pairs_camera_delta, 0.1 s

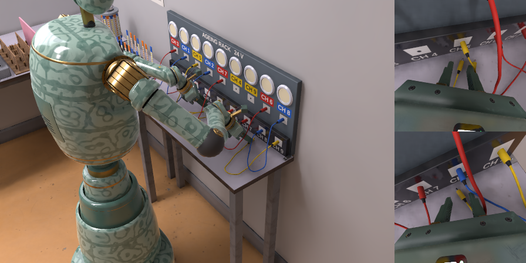R 199 20 1802, 63 43 65, 40 54 -74, 40. L 39 -122 1986, 68 52 51, 13 60 -79, 32. Base. Camera 1149, -5 -80 -60

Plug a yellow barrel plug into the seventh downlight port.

R: position x=+1 y=+1 z=-1 rotation rx=+0.0 ry=+0.1 rz=+0.0 grip=+1 | L: position x=+0 y=+1 z=-1 rotation rx=-0.1 ry=+0.1 rz=+0.1 grip=+1 | base forward=+0 left=+0 turn_left=+0.0
